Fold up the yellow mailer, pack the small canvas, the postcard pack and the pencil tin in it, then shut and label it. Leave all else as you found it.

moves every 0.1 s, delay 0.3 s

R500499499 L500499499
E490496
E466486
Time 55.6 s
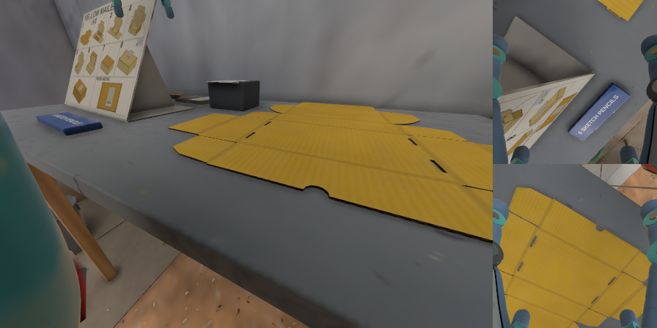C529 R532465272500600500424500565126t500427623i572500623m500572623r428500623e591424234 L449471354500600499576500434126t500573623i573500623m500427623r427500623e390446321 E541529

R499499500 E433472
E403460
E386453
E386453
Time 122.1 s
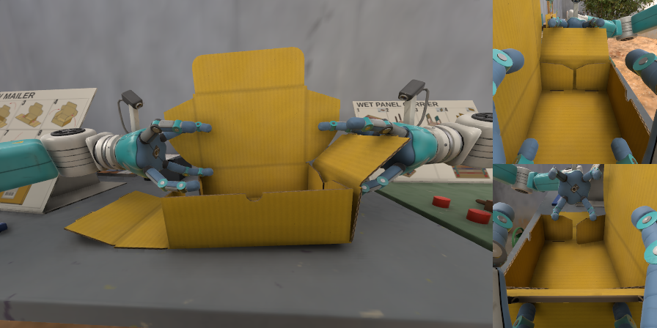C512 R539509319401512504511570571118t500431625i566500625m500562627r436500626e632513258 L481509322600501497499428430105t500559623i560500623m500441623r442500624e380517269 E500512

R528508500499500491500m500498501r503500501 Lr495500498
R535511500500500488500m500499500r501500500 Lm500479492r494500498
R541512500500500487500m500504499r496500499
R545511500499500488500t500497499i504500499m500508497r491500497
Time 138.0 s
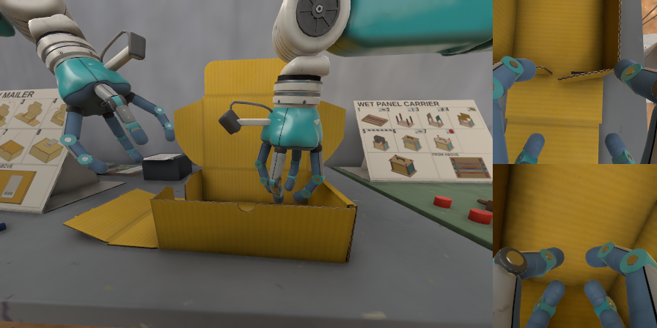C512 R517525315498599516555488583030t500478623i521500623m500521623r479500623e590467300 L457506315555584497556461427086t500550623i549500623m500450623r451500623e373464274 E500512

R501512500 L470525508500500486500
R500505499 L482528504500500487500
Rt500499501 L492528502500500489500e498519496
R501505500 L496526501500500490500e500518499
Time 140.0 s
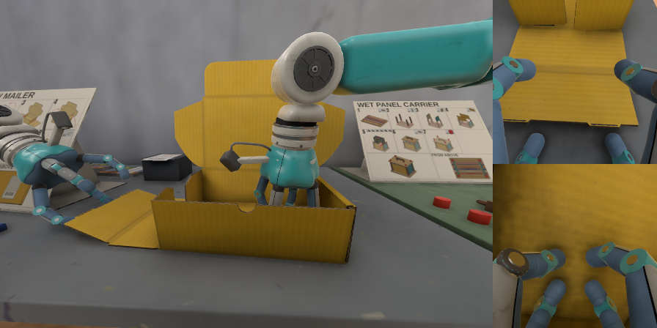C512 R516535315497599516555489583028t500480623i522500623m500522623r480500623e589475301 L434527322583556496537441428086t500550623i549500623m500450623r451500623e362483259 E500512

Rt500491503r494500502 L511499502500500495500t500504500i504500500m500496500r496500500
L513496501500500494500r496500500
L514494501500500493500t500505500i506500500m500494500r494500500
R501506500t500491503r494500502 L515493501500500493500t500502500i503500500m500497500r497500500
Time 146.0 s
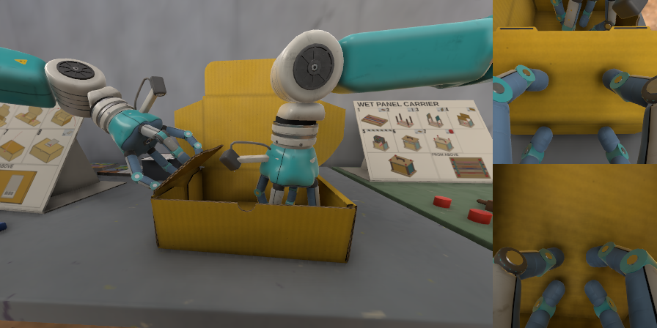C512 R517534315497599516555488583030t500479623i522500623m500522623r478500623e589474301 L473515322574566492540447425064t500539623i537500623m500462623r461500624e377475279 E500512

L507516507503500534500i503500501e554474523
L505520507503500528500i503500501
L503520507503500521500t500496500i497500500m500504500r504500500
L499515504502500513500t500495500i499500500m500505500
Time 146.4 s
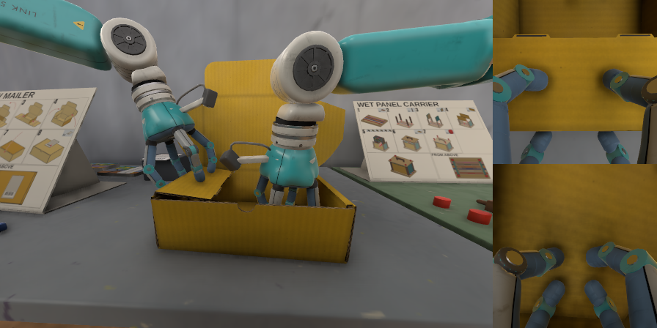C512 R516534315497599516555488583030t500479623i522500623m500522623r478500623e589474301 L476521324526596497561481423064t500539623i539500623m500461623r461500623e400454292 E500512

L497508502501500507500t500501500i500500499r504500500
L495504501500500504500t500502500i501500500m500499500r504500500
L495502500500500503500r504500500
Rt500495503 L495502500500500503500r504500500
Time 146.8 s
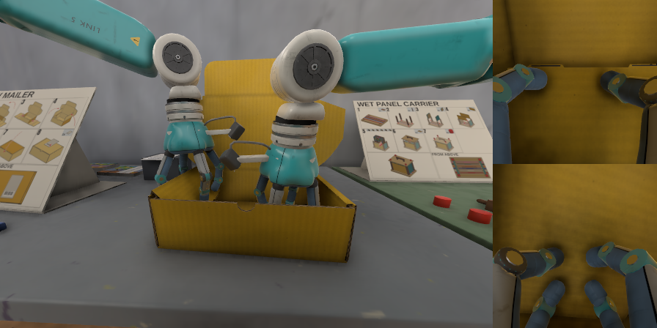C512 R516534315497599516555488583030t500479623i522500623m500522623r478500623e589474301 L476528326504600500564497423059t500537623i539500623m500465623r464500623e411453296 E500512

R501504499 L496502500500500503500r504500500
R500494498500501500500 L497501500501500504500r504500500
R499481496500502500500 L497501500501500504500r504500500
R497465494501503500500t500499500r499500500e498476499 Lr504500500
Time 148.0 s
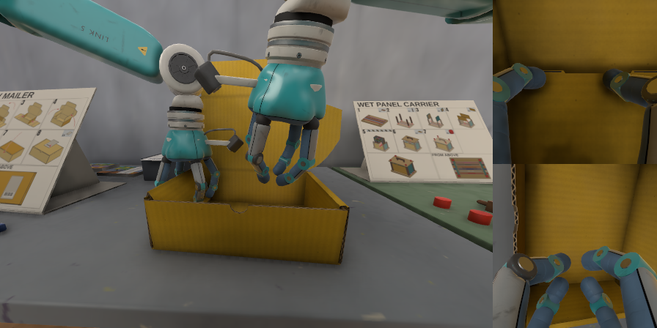C512 R509511307488594531573486567016t500486623i516500623m500516624r484500623e587461300 L473530326496600500564503423063t500539623i540500623m500463623r476500623e413453297 E500512

R451500500501499502500t500508496i488500494m500487493r513500493 Lt500480489i469500481m500523486r532500474
R452501500502498503500t500498501i502500501m500502501r498500501e458501498 Lt500486492i475500484m500514491r522500482
R455501500e460499495
R464501500502499502500 Lm500515490
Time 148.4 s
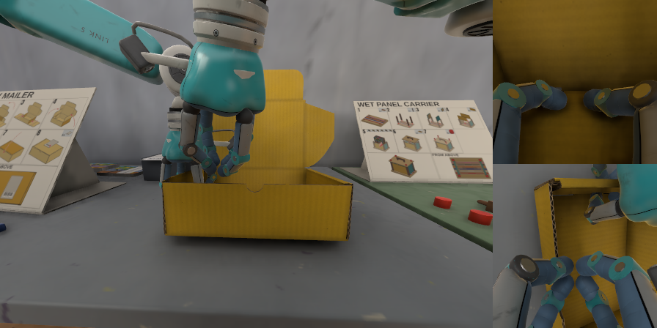C512 R487510305483591537576488563003t500491621i508500620m500507620r493500620e566460301 L473531326496600500564503423014t500519617i518500617m500491613r493500614e413454297 E500512

R474500500
R487499500
R496499499 L500499499
hold
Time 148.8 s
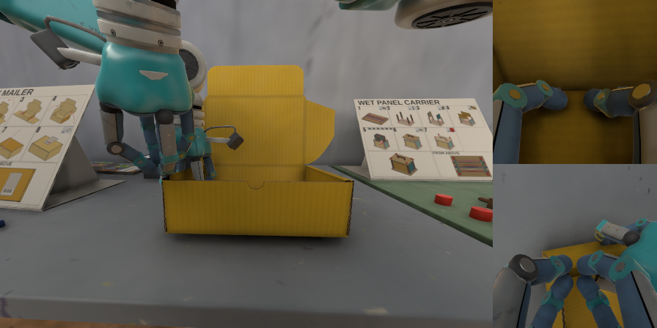C512 R471509305480590539576489564011t500487623i512500623m500512623r488500623e552459299 L473529326496600501564503423014t500519617i518500618m500491614r493500615e413453296 E500512

hold
hold
hold
hold
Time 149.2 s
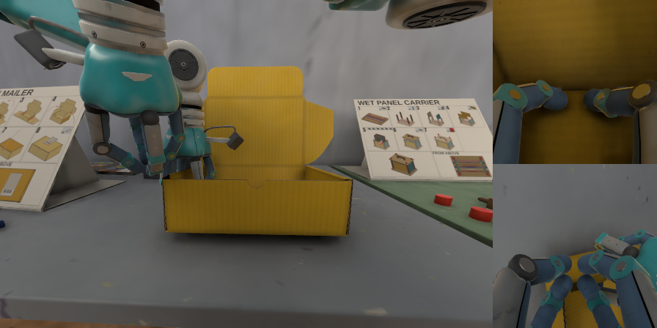C512 R469509305480590539576489565012t500487623i512500623m500512623r488500623e551459299 L473529326496600501564503423014t500519617i518500618m500491614r493500615e413453296 E500512

L499499498
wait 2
L500498499
hold
R502501499500499500500
R506506500500497499500
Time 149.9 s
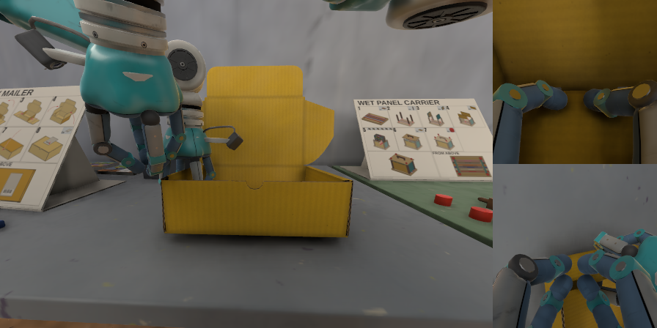C512 R470509305480590539576489565012t500487623i513500623m500512623r488500623e551459299 L473529326496600501564503423014t500519617i518500618m500491614r493500615e413453296 E500512

R509509501500496499500
R509509500499495499500
R507509501r498500501
R505509502500499499500r495500502 L500499498
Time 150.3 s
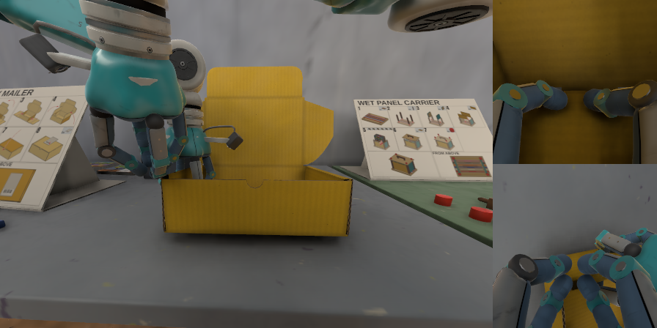C512 R471510306480590539574488566012t500487623i513500623m500512623r488500623e552460299 L473529326496600501564503423014t500519617i518500618m500491614r493500615e413453296 E500512

R504509502r494500503 L499499498
R505510502r492500504 L499499498
R506511502m500502501 L499499498
R506511502r489500505 L499499498
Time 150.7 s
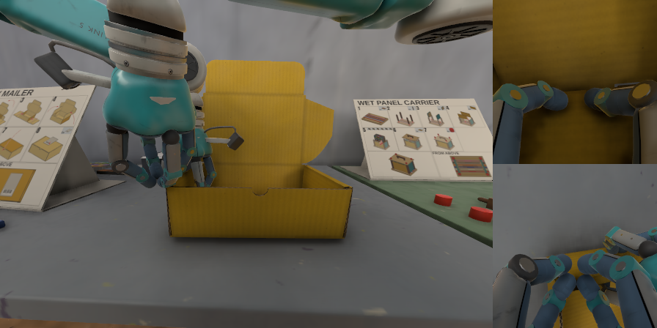C512 R473514305478590537571489570011t500487623i513500623m500512622r492500621e555463300 L473529326496600501564503423015t500520618i517500618m500491614r493500615e413453297 E500512

R507512502m500504502r488500506
R507514502r486500506
R508514502m500505503r484500507 L498498498
Rm500506503r483500507
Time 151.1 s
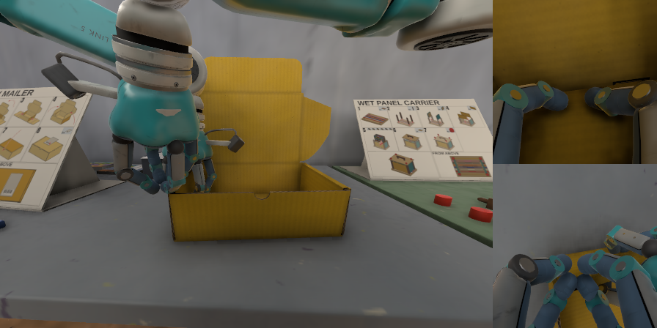C512 R474516306477590537570489570010t500487623i513500623m500510621r494500620e556464301 L473530326496600501565503424016t500520618i517500618m500491614r493500615e414453297 E500512

R507514502499501498500m500507504r481500508
Rr479500508
Rm500508504r478500509
Rm500509504r476500509 Lt500486492i479500486m500513491r519500484
R507513501m500509505r475500509 Lt500494498i490500496m500502500r505500497
R506512501m500510505r473500509 L498496498t500504503i505500504m500487507r486500506
Rm500511505r472500510 Lt500507505i511500506m500482509r479500508
Rm500511505r470500510 L498496498t500508504i513500505m500480508r477500507
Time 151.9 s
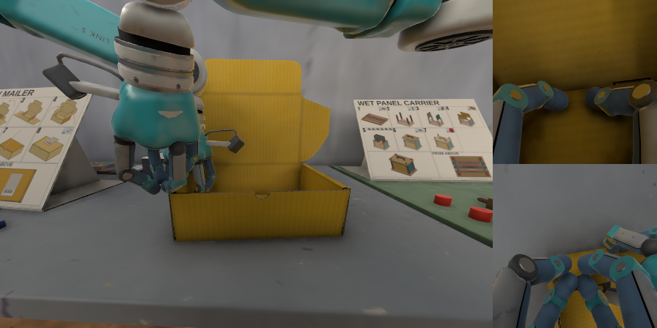C512 R474516306477590538570488570009t500487623i513500623m500510621r494500620e556464301 L473531326497600501565503424016t500520618i517500618m500491614r493500615e414454297 E500512

R506512501m500512505r469500510 L499495499t500506503i508500503m500489504r487500504
Rm500513506r467500510 L500489501499500500500t500504501m500496501r495500501
Rr466500510 L501479504499498499500e499489497
Rm500514506r464500510 L502469507500496498500r501500500e499484495
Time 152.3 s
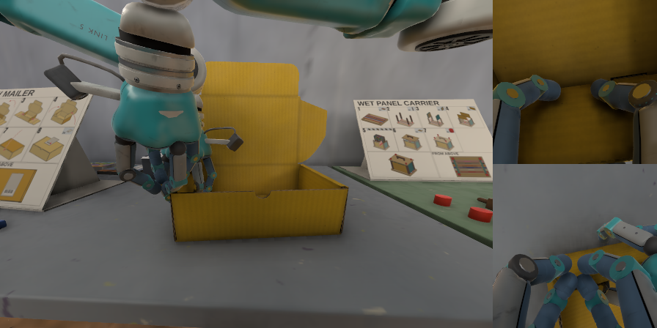C512 R474516306477590538570488570009t500487623i513500623m500510622r494500620e556464301 L473529326496600501564503423041t500528624i527500623m500474623r474500623e413453297 E500512

Rr463500509 L501462509500496498500t500498499i499500499
Rm500513504r464500507 L496470507500497500500t500496499
Rr463500507 L490485505500498505500t500496499
Rm500514504r463500507 L491498502500499506500
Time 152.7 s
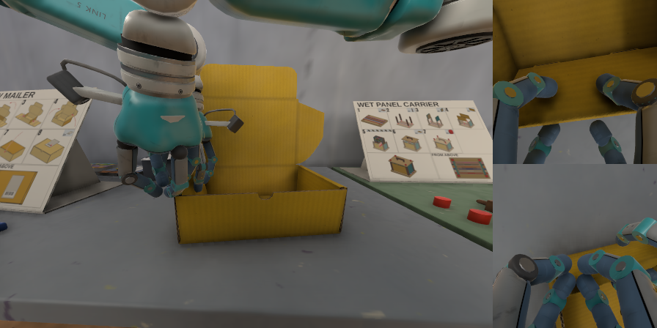C512 R474517306477590538570488570011t500487623i513500623m500511623r492500622e556465301 L473520328498600500567501426047t500532625i528500624m500472624r472500623e413450296 E500512

Rr462500507 L496506501500500503500
Rm500515504r461500507 L499508500
Rr460500507 L500510500
L500512501
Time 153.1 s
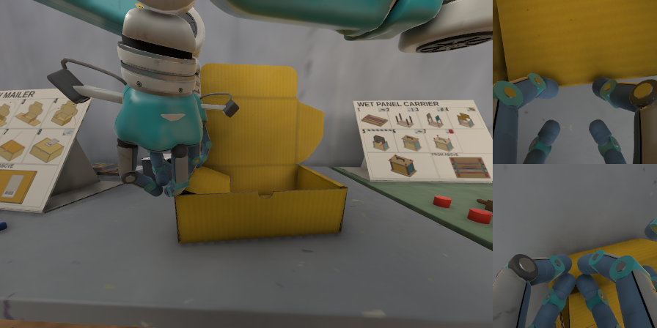C512 R474517306478590538570488570011t500487623i513500623m500511623r491500622e557465301 L470515330493600500569505428043t500528623i527500623m500472624r473500624e413446294 E500512

Rr459500507 L499512501i501500501
Rr458500507 L499512501500500502500
Rm500514505r457500507
R503510501t500493500i507500500m500522503r449500503 Lt500501502i502500502
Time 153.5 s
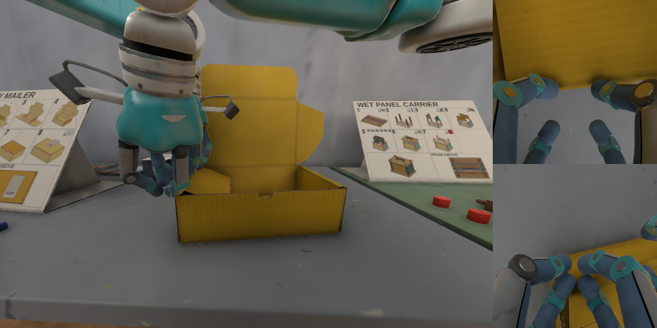C512 R474517306478590538570488570012t500487623i513500623m500513623r491500622e557465302 L470515330495600500569504427042t500527622i527500622m500472624r473500624e413447295 E500512

R502507501m500523503r448500503 L498511501
R501503500m500522502r450500503 L498510501
R501499499 L498510501t500502502i503500502
R500494500m500507501r468500502 L498509501
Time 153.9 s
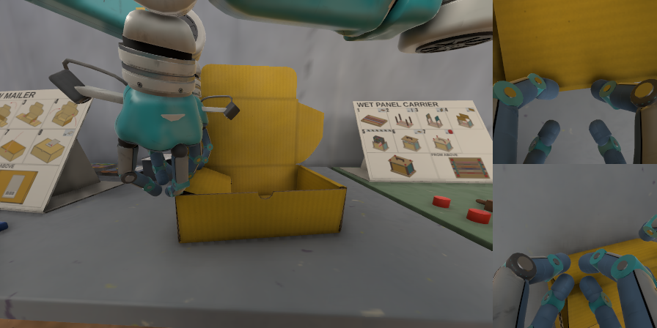C512 R474516307478590538570488570021t500484623i515500623m500518624r488500622e556465301 L471515330495600500568504427042t500527622i527500622m500472624r473500624e413447295 E500512

R498487500m500501500r518500498 L498507501t500505503i500500499
R500485499t500506497i491500496m500483494r504500499 L498505500i499500499
R503485500t500518490i475500485m500464483r523500497 L499501500t500506503
R510488500t500497501i504500501m500492499r488500497 L499495500t500507503
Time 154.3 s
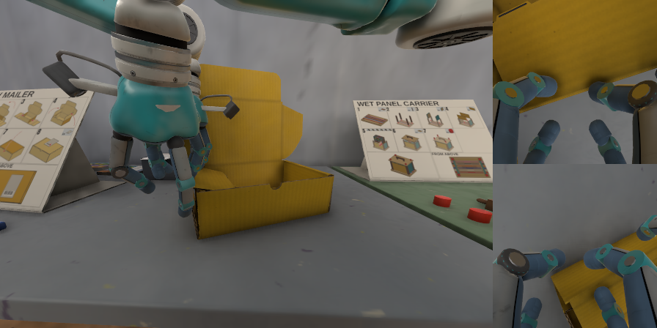C512 R473514306479590537571488570041t500480623i519500623m500535626r445500626e555464301 L470515329494600500569504427039t500524622i529500624m500472624r473500624e413447294 E500512

R522492500m500503503r496500497e522493502 L500490500
R534494500r501500498e532493502 L501486499t500504501
R544495500r511500499 L501486498t500499499
R545497500497500498500r512500500 L497488493500500499500t500497498
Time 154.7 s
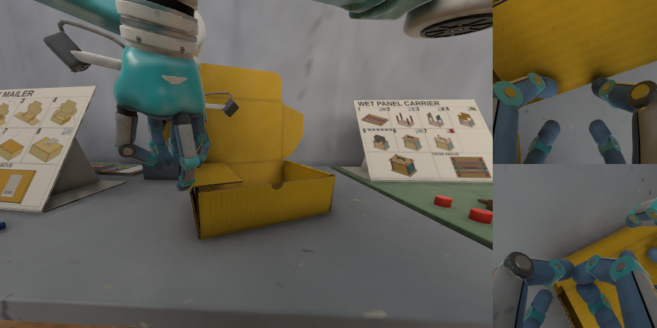C512 R479509306479590537571488570020t500483622i514500620m500517621r455500624e561460301 L470513330493600500569505427045t500530625i528500623m500472624r473500624e413446294 E500512

R539496501494499496500r512500500 L492489484500500496500t500497498
R532496502489499492500r513500500 L482489473500497495500t500505499i507500500m500494500r493500500
R528497504483499488500t500503499i496500499m500496499r510500499 L471486467500491496500t500514500i515500500m500485500r485500500
R526497504480499487500t500501499i498500499m500498499r506500499 L462484465500486497500t500522500i522500500m500478500r477500500e456486469
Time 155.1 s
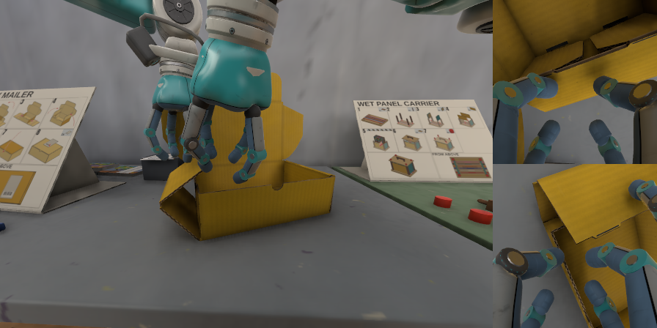C512 R495508306480592534570489570029t500479623i521500623m500521623r465500623e574459301 L469509327494600500569504427044t500529624i528500623m500472624r473500624e411444292 E500512

R525497503480498488500t500496500i503500500m500503500r499500500 L455483466500482499500t500525499i526500499m500474499r473500499e455487463
R531496500485498491500t500490500i510500500m500510500r494500500 L452483467500480500500t500527499i528500499m500472499r472500499e456492459
R540494497494498495500t500489501i512500501m500512501r493500501 L452483468500480500500t500520500i525500499m500475499r476500499e458496456
R548492494499498499500t500493500r495500500 L454483468500481501500m500484499
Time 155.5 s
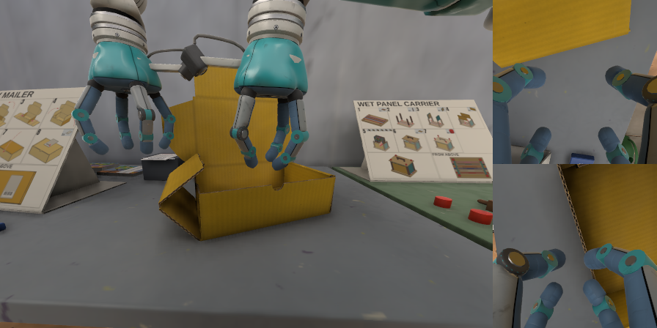C512 R510507307498600506567497574028t500479623i520500622m500520622r475500623e582460300 L453502312500600500582500442085t500550624i548500624m500452624r452500624e390437278 E500512

R554490491500498500500r497500500 L456484469500482501500t500507499
R557491491500497500500 L463487475499485500500t500504500r498500500
R557491491500497500500 L472490482499488500500
R556491492500498499500 L484494488500493501500
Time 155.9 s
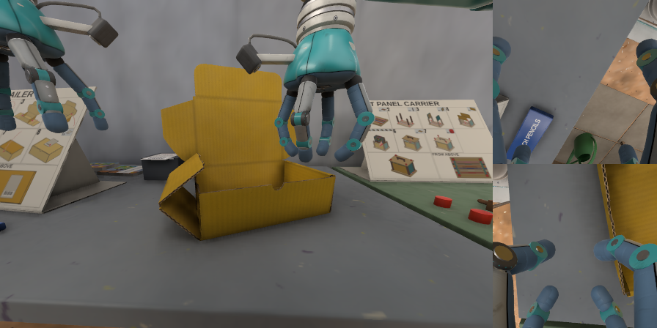C512 R527504306501600500565499576048t500469623i530500623m500530623r469500623e594459297 L435496299500600501594500465126t500570624i572500623m500428623r429500623e376437263 E500512

R553491492500498499500 L494497494500497501500
R544492493500498500500
R532494495500498500500
R520496497e513495483 L500499500
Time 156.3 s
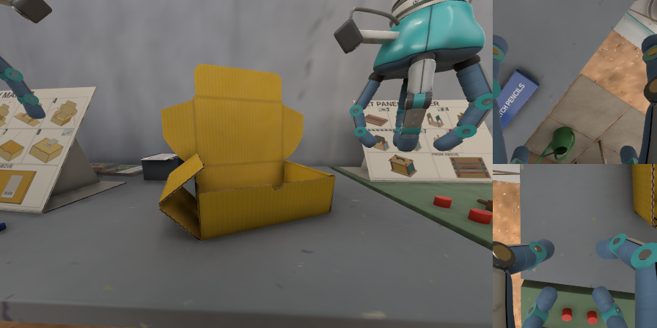C512 R552501302502600500562499579050t500469623i532500623m500532623r468500623e617459285 L424493292500600500598500480126t500573623i573500623m500427623r427500623e367440249 E500512

hold
hold
hold
hold
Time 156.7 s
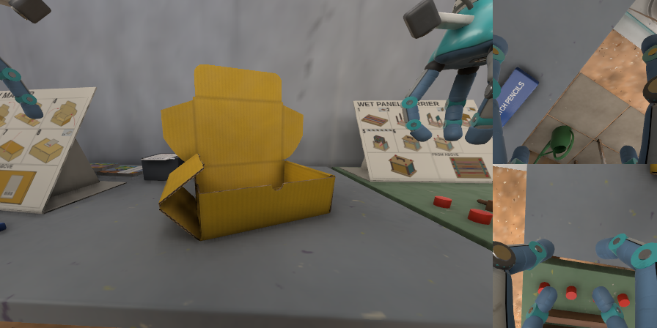C512 R565499300502600501560499580050t500469623i532500623m500532623r468500623e629457273 L424493292500600500598500480126t500573624i573500623m500427623r427500623e367440249 E500512

hold
R495500510500498500500i499500500m500499500r501500500 Lt500495499i495500500m500505500r504500500
R488501522500497500500t500505499i493500498m500493498r507500498 Lt500488499i487500500m500513500r512500500
R482503533500495500500t500502500i498500500m500498500r502500500 Li488500500m500512500r512500500
R479504540500494500500t500506499i492500498m500492498r508500498 Lt500490500i488500500m500511500r511500500
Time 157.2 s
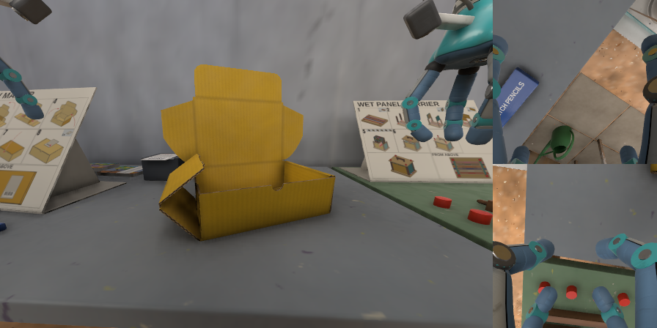C512 R565499300502600500560499580050t500469623i532500623m500532623r468500623e629457273 L424493292500600500598500480126t500573624i573500623m500427623r427500623e367440249 E500512

R478504544500494500500t500499501i502500501m500502501r498500501 Lt500493500i488500500m500511500r511500500
R477504544501493501500 Lt500494500i488500500m500512500r511500500
R477504544501493501500 Lt500495500i488500500m500511500r511500500
R476505543501494500500t500499500 Lt500494500i488500500m500511500r511500500
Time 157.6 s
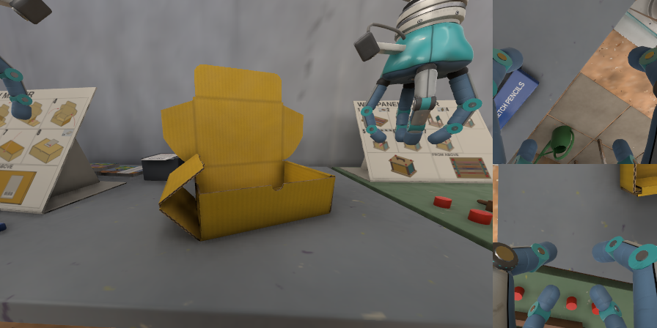C512 R557501314502600500554499584042t500472623i527500622m500527623r472500622e620460283 L424493292500600500598500480107t500561623i559500623m500441623r440500624e367440249 E500512

R472509537501495500500 Lt500493500i494500500m500510500r511500500
R469515530501496500500 Lt500491500i495500500m500505500r504500500
R473522519 Lt500491500i496500500m500504500r505500500
R480527510 Lt500491500
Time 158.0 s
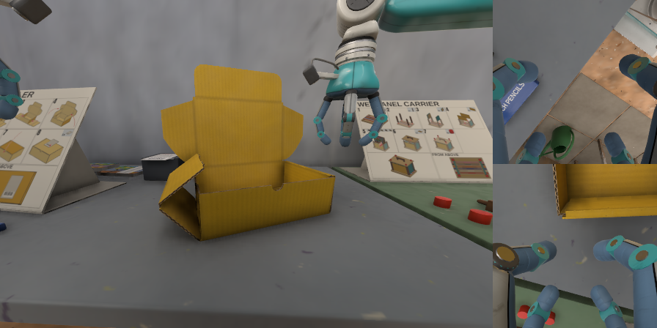C512 R547503334501600500546500589045t500471623i529500623m500529623r470500623e605463294 L424493292500600500598501480086t500553623i545500623m500454623r453500624e367440249 E500512

R490530503e492513504 Lt500498500i492500499m500509499r509500499
R497531500 Lt500487498i477500494m500523494r523500494
R500528498 Lt500496499i495500499m500505499r505500499
R500523498 Lt500499500i507500501m500493501r493500501
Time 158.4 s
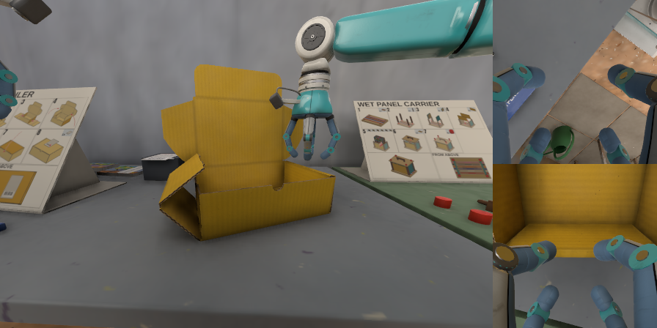C512 R535513344501600500542500591046t500471623i530500623m500530623r470500623e591468299 L424493292500600500598500480069t500542623i540500623m500460623r460500624e367440249 E500512

R500512499 Lt500504501
hold
hold
Rt500504500i496500500m500495500r504500500 Li501500500
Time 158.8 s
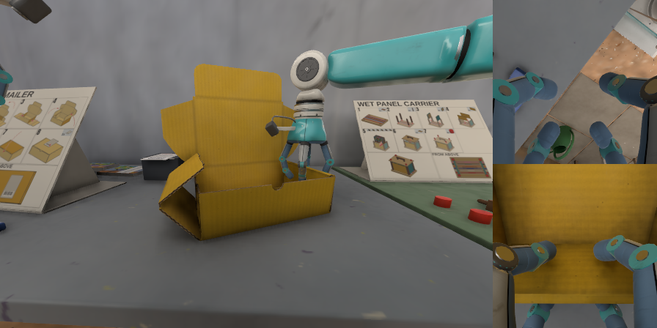C512 R535526344501600500542499591046t500471623i530500623m500530623r470500623e591475300 L424493292500600500598500480057t500537623i534500622m500467622r467500623e367440249 E500512

Rt500505500i495500500r505500500
Rt500505500i495500500m500494500r505500500
Rt500505500i495500500m500494500r505500500
Rt500505500i495500500m500494500r505500500
